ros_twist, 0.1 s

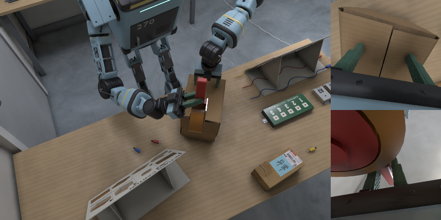R 649 -102 1177, 52 66 54, -76 64 -5, 22. L 486 56 964, -1 -1 -100, 65 76 -1, 86. Base. Camera 1064 -429 1958, -47 22 -85, 49 87 -5

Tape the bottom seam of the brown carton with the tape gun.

right_twist: {linear: {x: 0.062, y: 0.013, z: -0.182}, angular: {x: 0.00, y: 0.00, z: 0.00}}
right_gripper: {position: 0.000}
left_twist: {linear: {x: 0.000, y: 0.000, z: 0.000}, angular: {x: 0.00, y: 0.00, z: 0.00}}
left_gripper: {position: 0.086}
cmd_vel: {linear: {x: 0.000, y: 0.000}, angular: {z: 0.00}}
